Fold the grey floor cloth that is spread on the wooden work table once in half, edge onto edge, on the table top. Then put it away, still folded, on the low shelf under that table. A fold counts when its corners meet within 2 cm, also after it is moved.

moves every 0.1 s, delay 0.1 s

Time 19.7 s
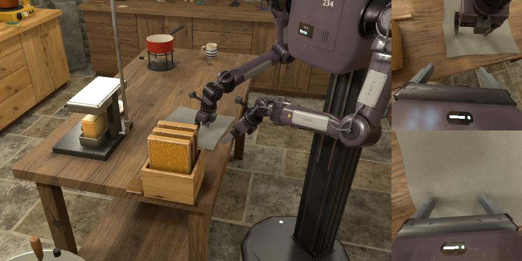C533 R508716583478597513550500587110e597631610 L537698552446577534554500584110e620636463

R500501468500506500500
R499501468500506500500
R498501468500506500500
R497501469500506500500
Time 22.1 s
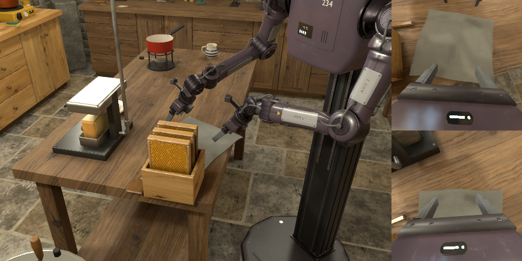C533 R478699587457586527554500584093e576628619 L528698555447577534554500584093e615636468

R502503500 L501504499499501500500
R504508501500501500500 L500510499
R506516501500503500500 L499517499499502499500
R507522501500504500500 L498522500499504498500
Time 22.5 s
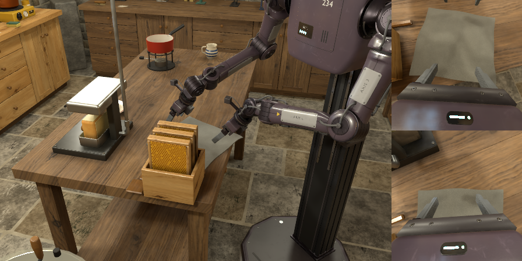C533 R479701587458586528554500584093e576628619 L528700555447578534554501584093e614636469

R506522501500503500500 L498522499499504499500
R505519500500502500500 L498519499500502499500
R504513500 L500515499500501499500
R503509500 L502510499
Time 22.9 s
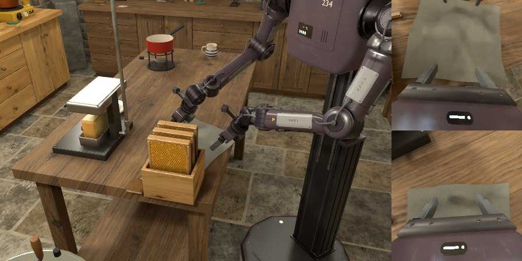C533 R481710587459586530558500581093e574629617 L526710555450579536558500581093e612636473

R502508499 L502507500
R501507499e500504494 L502507500
R501504500 L501505499
R501502500 L501502500
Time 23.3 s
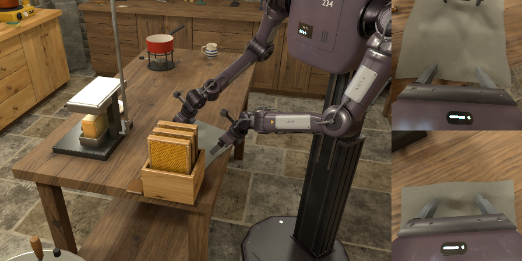C533 R481714587459586530558500581093e573629616 L526714555451580536559500581093e611636474

R501501500500500501497 L501501499500500500497
R501500500 L501501499500500500496
L501501499500500500509
R501500500500500500509
